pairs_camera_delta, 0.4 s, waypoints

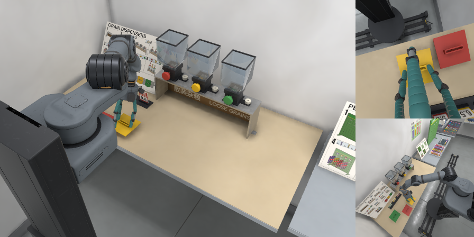R -271 20 1582, -22 88 41, -97 -22 -5, 77. Base. Camera 1164, -1 -72 -69

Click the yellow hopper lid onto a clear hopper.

position x=+45 y=-44 z=-40 rotation rx=-0.8 ry=-18.7 rz=-17.5 grip=-9 | base forward=+0 left=+0 turn_left=+0.0
